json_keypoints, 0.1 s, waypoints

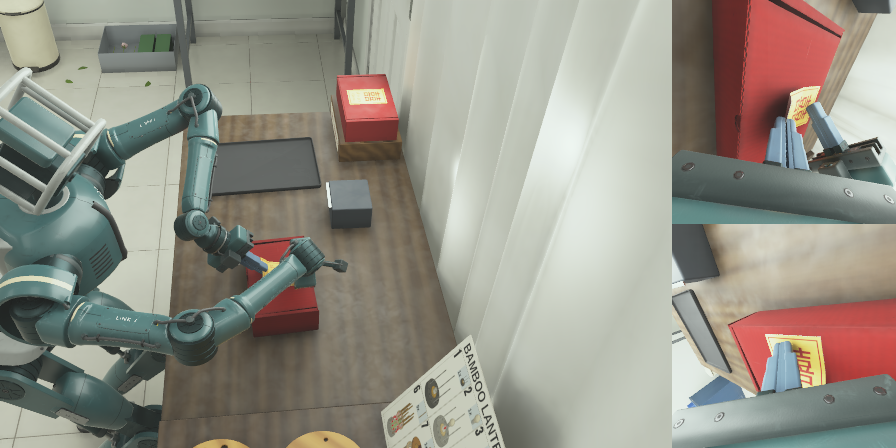R 557 20 91, -7 57 -82, 9 -81 -57, 0. L 466 12 106, 71 0 -70, 70 8 71, 0. Base. Camera 536 -1081 1341, 7 71 -71, 100 -6 3
{"right": {"points": [564.7, -48.0, 189.3, 555.8, 28.4, 96.7, 557.6, 12.1, 85.3]}, "left": {"points": [380.6, 12.2, 190.6, 473.2, 12.9, 113.6, 459.0, 11.4, 99.2]}, "base": [0.0, 0.0, 0.000]}

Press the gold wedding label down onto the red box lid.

{"right": {"points": [564.4, -47.0, 178.1, 555.9, 28.5, 84.7, 557.5, 12.0, 73.4]}, "left": {"points": [379.5, 12.0, 193.3, 478.6, 12.6, 122.8, 451.2, 9.9, 95.1]}, "base": [-0.1, -0.1, 0.000]}
